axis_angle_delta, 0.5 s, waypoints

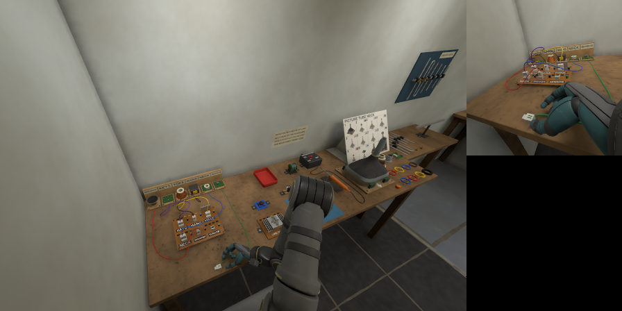R 342 19 790, -1 82 -58, 100 -1 -3, 16, tips 13 19 104, 13 60 105, 6 36 62. Base. Camera 20 124 1544, 74 -31 -59, -39 -92 0

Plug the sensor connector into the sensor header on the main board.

position: 0.0 2.3 -1.8; rotation: 0.35 0.70 0.62 0.4; gripper: 0.2; thumb: 0.1 1.4 -0.3; index: 0.2 -1.3 -0.3; middle: -0.1 0.0 -0.1
base: 0.0 0.0 0.0
